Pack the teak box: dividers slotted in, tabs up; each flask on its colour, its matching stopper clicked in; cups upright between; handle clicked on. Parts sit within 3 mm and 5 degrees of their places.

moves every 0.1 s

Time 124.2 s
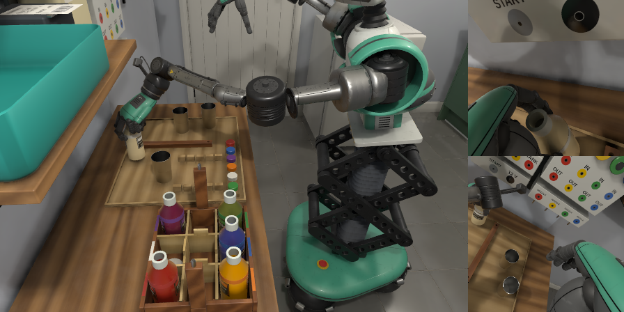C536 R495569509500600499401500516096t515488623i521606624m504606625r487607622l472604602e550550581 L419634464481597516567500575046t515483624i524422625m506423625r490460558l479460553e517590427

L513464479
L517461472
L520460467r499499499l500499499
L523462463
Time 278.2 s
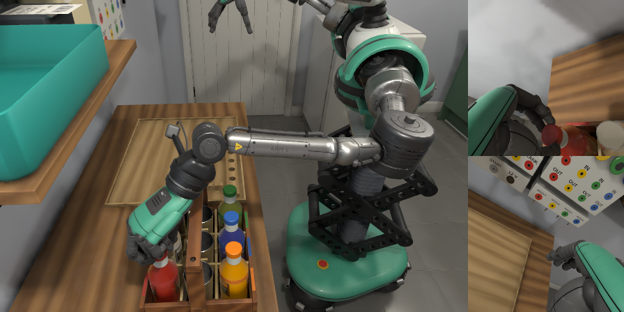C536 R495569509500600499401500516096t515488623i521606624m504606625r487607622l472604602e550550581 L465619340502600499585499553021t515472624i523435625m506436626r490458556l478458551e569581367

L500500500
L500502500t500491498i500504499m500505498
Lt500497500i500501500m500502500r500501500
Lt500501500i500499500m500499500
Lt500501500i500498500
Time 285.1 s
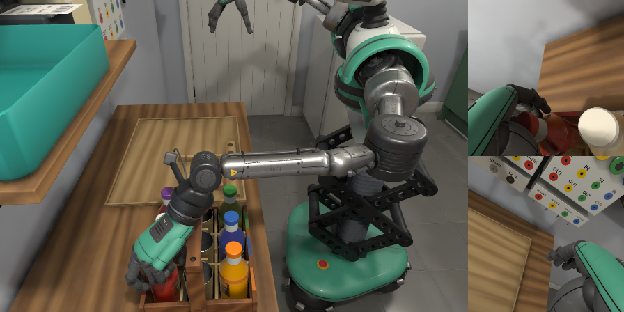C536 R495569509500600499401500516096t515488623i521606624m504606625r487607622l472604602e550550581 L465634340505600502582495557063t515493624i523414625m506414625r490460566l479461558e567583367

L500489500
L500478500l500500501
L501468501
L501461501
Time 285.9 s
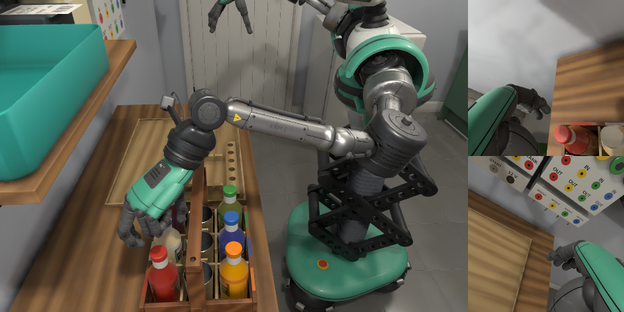C536 R495569509500600499401500516096t515488623i521606624m504606625r487607622l472604602e550550581 L468604343505600502582495557063t515493624i523414625m506414625r490460566l478461560e566581368

L516454518
L519455519
L520457520
L521460521
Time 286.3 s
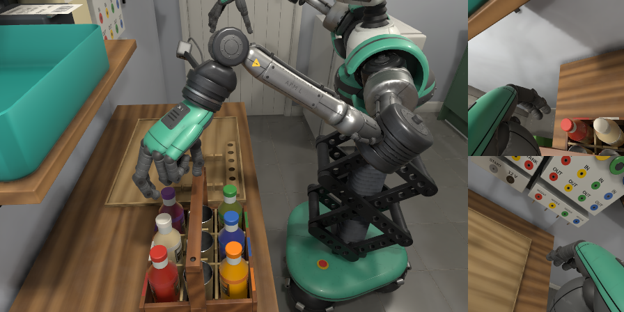C536 R495569509500600499401500516096t515488623i521606624m504606625r487607622l472604602e550550581 L474587350504600501582496557063t515493624i523414625m506414625r490460566l478461560e567579368

L521467522t500493500i500503500m500503500r500500499l501500499
L520474522t500499500i500501500m500501500r499500500l501500500
L519485521t500491500i500505500m500505500r500500499l500500499
L518497520t500502500i500499500m500499500r500500501l500500501
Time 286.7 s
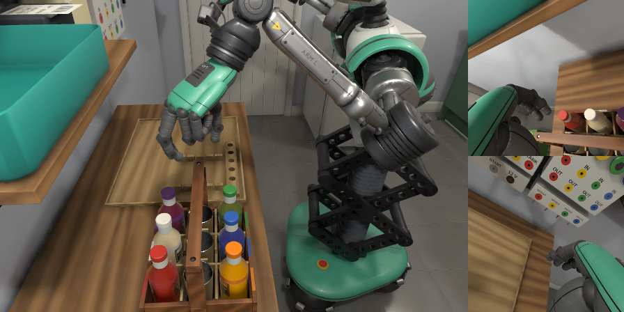C536 R495569509500600499401500516096t515488623i521606624m504606625r487607622l472604602e550550581 L483576361504600501582496557055t515487625i523417625m506417625r490460566l479461559e569577367

L515507516i500499500
L510511511
L505508505
hold
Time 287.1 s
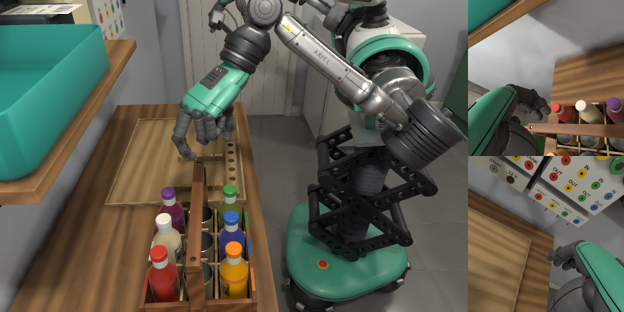C536 R495569509500600499401500516096t515488623i521606624m504606625r487607622l472604602e550550581 L487579365505600501582495557060t515490625i523415625m506415625r490460567l479461560e576575365

hold
hold
hold
hold
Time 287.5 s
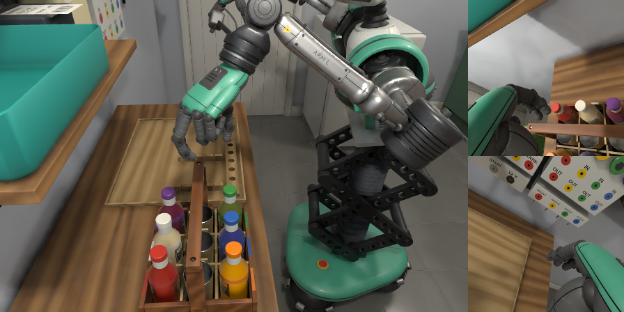C536 R495569509500600499401500516096t515488623i521606624m504606625r487607622l472604602e550550581 L487579365505600502582495557060t515491625i523415625m506415625r490460567l479461560e576575365

hold
hold
hold
hold
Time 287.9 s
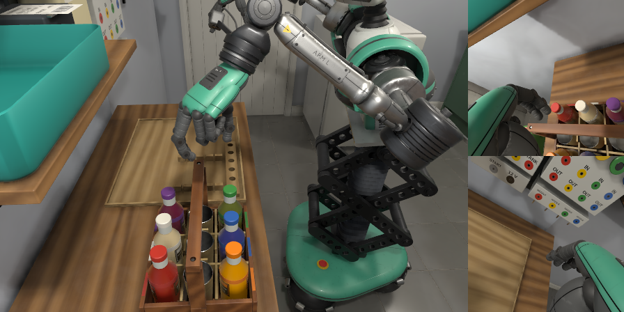C536 R495569509500600499401500516096t515488623i521606624m504606625r487607622l472604602e550550581 L487579365505600502582495557060t515491625i523415625m506415625r490460567l479461560e576575365

done
